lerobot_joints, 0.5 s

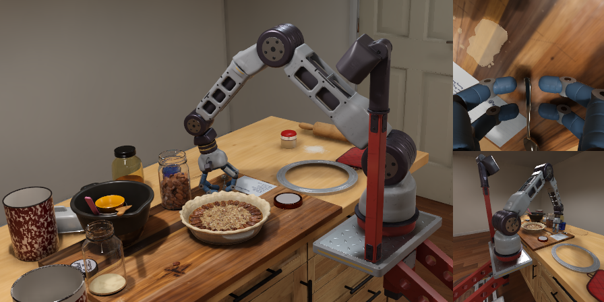R joints -15 42 96 -7 55 -18, 785 117 25, -19 -15 -97, 77 59 -25, 24, tips 18 -20 131, 18 19 131, -18 19 130, -18 -20 130. Torso joints 453. Base. Camera -502 1414 890, 65 -67 -37, -73 -68 -5
{"j1.pos": -15.2, "j2.pos": 41.8, "j3.pos": 96.4, "j4.pos": -6.9, "j5.pos": 55.2, "j6.pos": -17.9, "grip.pos": 19, "thumb_x.pos": 18.5, "thumb_y.pos": -20.2, "thumb_z.pos": 130.7, "index_x.pos": 18.4, "index_y.pos": 19.3, "index_z.pos": 130.5, "middle_x.pos": -18.4, "middle_y.pos": 19.3, "middle_z.pos": 130.1, "ring_x.pos": -18.4, "ring_y.pos": -19.9, "ring_z.pos": 130.5, "t1.pos": 452.8, "forward.pos": 0.0, "left.pos": 0.0, "turn_left.pos": 0.0}

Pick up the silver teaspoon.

{"j1.pos": -14.9, "j2.pos": 40.2, "j3.pos": 97.4, "j4.pos": -5.9, "j5.pos": 54.7, "j6.pos": -18.9, "grip.pos": 18, "thumb_x.pos": 18.5, "thumb_y.pos": -19.6, "thumb_z.pos": 130.8, "index_x.pos": 18.4, "index_y.pos": 19.5, "index_z.pos": 130.6, "middle_x.pos": -18.4, "middle_y.pos": 19.5, "middle_z.pos": 130.0, "ring_x.pos": -18.4, "ring_y.pos": -19.5, "ring_z.pos": 130.5, "t1.pos": 452.8, "forward.pos": 0.0, "left.pos": 0.0, "turn_left.pos": 0.0}
